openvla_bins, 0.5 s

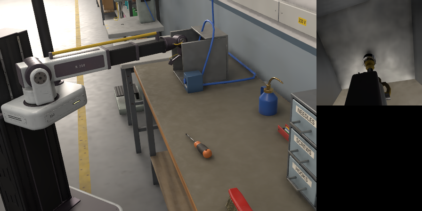R 195 -183 2162, 44 79 44, 19 40 -90, 40. Camera 795, -9 -90 -42

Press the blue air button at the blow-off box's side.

78 128 104 133 138 105 255
